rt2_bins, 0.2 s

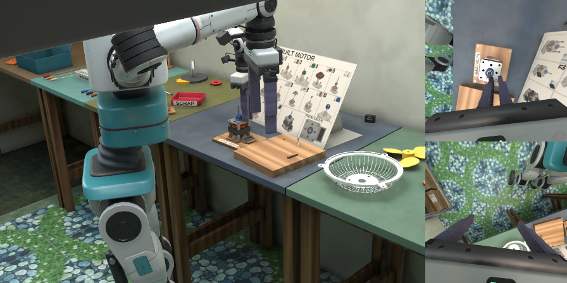R 331 -386 318, 0 0 -100, 0 100 0, 128. L 424 213 92, 0 0 -100, 67 75 0, 13. Base. Camera 46 -1541 771, 13 91 -39, 98 -17 -6

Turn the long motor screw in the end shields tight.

0 128 128 128 128 128 128 0 128 128 128 128 128 212 230 128 128 128
